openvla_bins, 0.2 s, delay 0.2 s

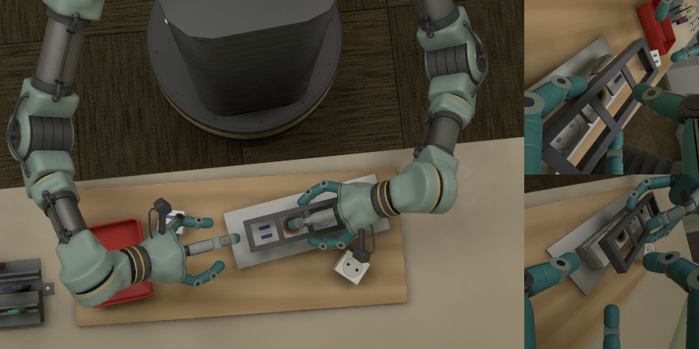R -75 118 1208, 77 -15 62, 51 72 -46, 70, tips 0 -43 147, 37 21 147, -37 21 147. L 77 83 1245, -78 26 57, -57 8 -82, 55, tips 0 32 147, 35 -15 147, -33 -15 147. Base. Camera 1354, 1 -9 -100

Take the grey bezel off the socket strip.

128 128 128 128 128 128 126 128 128 128 128 128 128 128 128 128 128 128 128 128 128 128 70 128 128 128 126 129 127 130 128 127 128 128 128
